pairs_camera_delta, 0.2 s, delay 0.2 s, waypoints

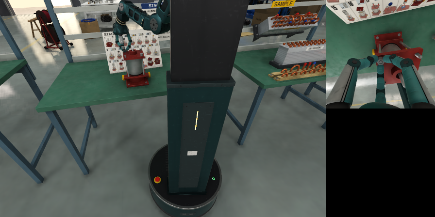R -252 -392 1061, 6 79 61, 90 22 -38, 16, tips 0 -16 153, 14 8 152, -15 9 154. Base. Camera 1328, -3 -79 -62

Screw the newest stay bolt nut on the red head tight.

position x=+0 y=+0 z=+1 rotation rx=-1.8 ry=-37.4 rz=-29.8 grip=+11 thumb thumb_x=+0 thumb_y=-6 thumb_z=+0 index index_x=+5 index_y=+3 index_z=+0 middle middle_x=-5 middle_y=+3 middle_z=-1
